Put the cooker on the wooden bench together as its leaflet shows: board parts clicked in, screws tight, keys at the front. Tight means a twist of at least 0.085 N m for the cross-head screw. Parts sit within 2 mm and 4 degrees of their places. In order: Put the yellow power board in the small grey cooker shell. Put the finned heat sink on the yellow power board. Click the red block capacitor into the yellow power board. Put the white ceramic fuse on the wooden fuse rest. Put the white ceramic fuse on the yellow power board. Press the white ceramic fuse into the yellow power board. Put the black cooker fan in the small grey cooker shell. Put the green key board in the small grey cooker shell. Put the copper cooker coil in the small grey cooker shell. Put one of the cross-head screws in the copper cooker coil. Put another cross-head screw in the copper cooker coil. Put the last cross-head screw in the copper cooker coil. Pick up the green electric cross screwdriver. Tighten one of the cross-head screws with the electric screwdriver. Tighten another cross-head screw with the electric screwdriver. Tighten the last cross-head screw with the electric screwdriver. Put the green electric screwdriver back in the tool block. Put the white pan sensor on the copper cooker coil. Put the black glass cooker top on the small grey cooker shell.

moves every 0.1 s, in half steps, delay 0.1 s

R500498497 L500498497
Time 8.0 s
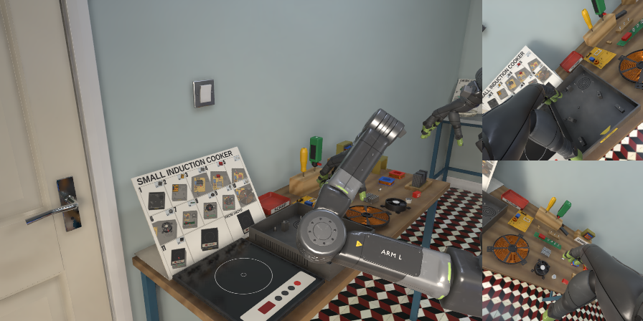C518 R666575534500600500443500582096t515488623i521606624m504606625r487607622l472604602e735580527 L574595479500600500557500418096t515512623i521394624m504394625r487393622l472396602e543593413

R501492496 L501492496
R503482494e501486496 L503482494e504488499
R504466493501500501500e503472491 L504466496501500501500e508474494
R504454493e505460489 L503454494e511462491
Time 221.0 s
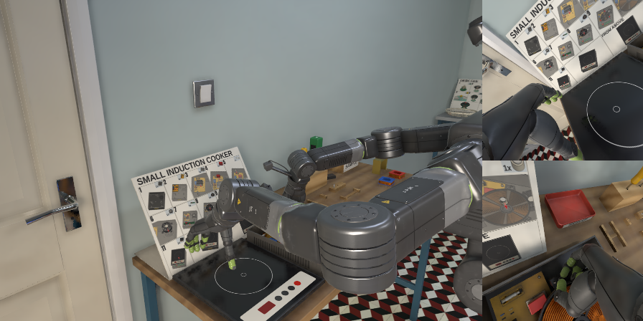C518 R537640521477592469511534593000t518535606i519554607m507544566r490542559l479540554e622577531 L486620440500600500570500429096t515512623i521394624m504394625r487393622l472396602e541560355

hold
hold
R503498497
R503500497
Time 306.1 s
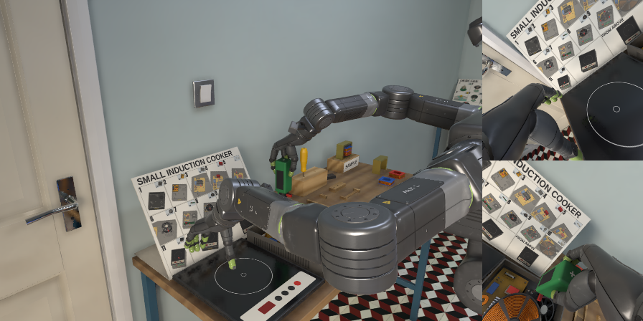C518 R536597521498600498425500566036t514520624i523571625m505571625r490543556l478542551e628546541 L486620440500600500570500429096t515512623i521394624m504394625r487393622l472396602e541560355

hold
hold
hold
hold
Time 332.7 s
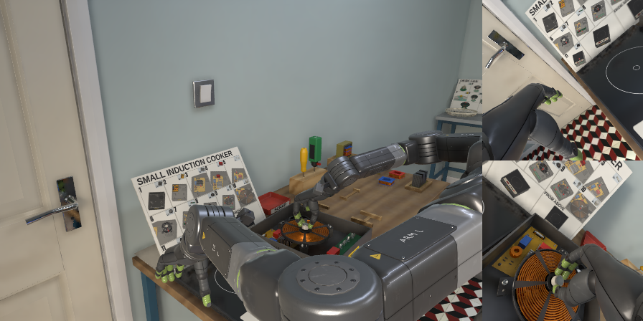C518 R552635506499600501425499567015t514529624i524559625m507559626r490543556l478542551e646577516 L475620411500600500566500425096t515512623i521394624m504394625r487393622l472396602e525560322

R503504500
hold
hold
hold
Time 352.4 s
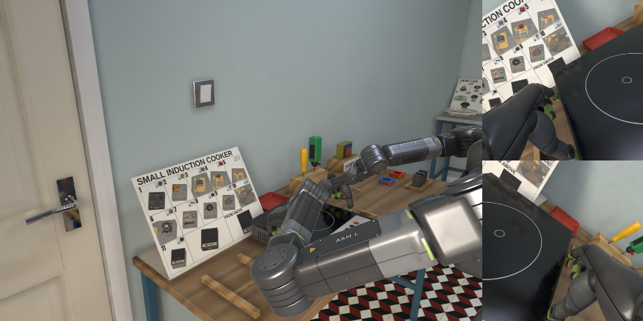C518 R584635534495600499429498571067t512492623i516606624m506544574r490540566l479539560e682575522 L535636485512598517573503432068t512511622i515400625m506457575r490460566l479461560e521596384

Ri505498501
L513498504i505507502
Ri504498501 Li505508502
hold
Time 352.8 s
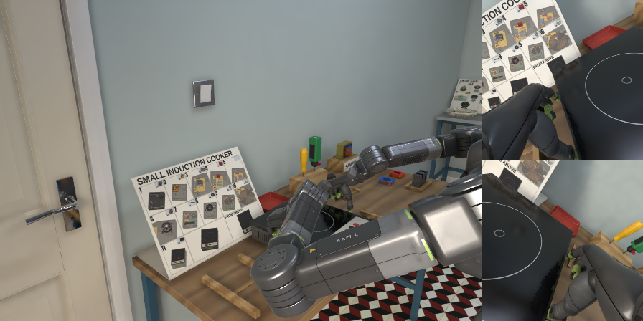C518 R584636534496600499429498571067t512492623i516605624m506544574r490540566l479539560e682575522 L535637484512598516573502432067t511510623i515400625m506457575r490460566l479461560e521597384

Ri504499501 Li505509502
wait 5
Li506508502
R491492492 L513496507
hold
R491492492i504499500 L514494508
hold
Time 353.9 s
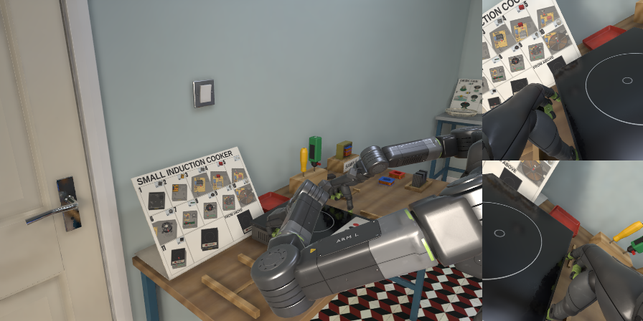C518 R584636534495600499429498571067t513492623i516605624m506544574r490540566l479539560e682575522 L534637485512598516574502432066t511510622i516401625m506457575r490460566l479461560e521597385

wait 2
Ri504502499
R493494490i504503499
hold
Ri504504499
hold
Ri504504499
Ri504504499
Ri504504499 Li505508502
R491492492i504504499 L513496507
R490492493 L513496510
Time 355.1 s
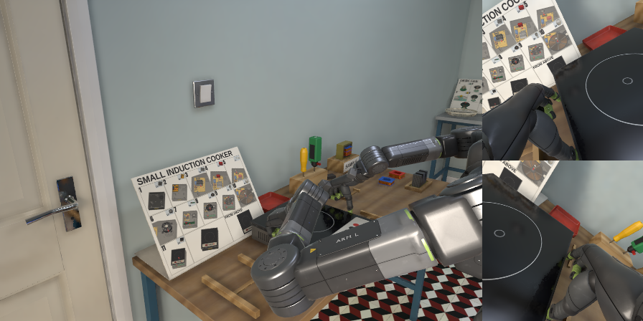C518 R584636534495600499429498570067t513493624i515605624m506544574r490540566l479539560e682575522 L534637485512598516573502432066t511510622i516401625m506457575r490460566l479461560e521597385

hold
R490492493t506502500 Li505507502
Ri504504499
hold
Rt506500500
Rt506499500
hold
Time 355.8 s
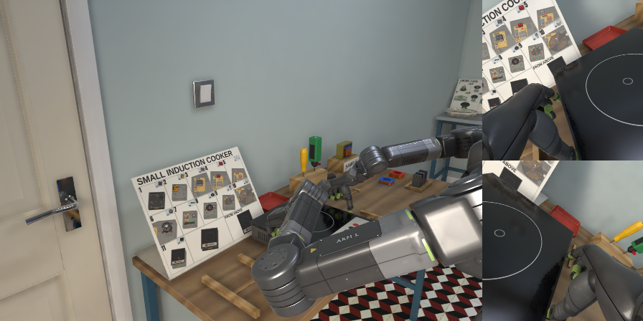C518 R583636535496600499429498570067t513492623i515605624m506544574r490540566l479539560e682575522 L534637485512598516573503432066t511510622i515402626m506457575r490460566l479461560e522597385

hold
Rt506502501
Rt506500500
Rt506502501
R494490494 L516496510
R497490497t506501500i504505498 L520496514
R493492502499496501500t506500500 Lt508498500
R486492503499494501500 L517496511504500499500
R482490499 L511496508
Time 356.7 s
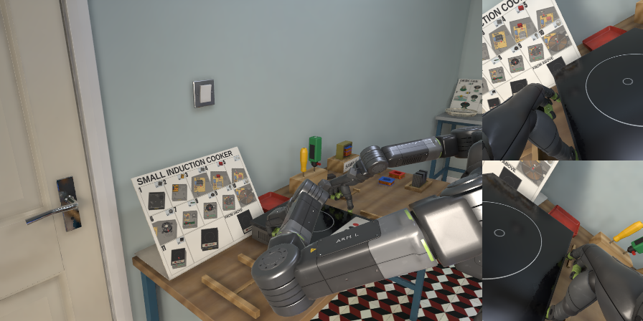C518 R583636536496600498428498570067t514492623i515604624m506544574r490540566l479539560e682575522 L535637486512598516574503433066t511510622i515402626m506457575r490460566l479461560e522597386

R481490490 L506494506501504499500
R487492482501500501500i504508497 L501494504501508499500
R490492476500504503500 L503496503501510499500
R492492473 L506496500
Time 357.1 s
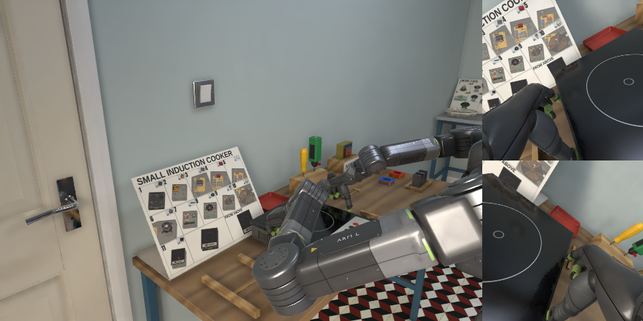C518 R583636536496600499429498570066t512492623i515604624m506544574r490540566l479539560e681576522 L534637486512598517573503432064t513510622i516405626m506457575r490460566l479461560e521596385

R495490476i505508497 L511496497
R497490480499496501500t508499500 L518496495501502499500
R494492486500492503500t508500501 L524496495501498499500i504503501
R494492492501492501500t508497500i505504499 L527496498501498499500
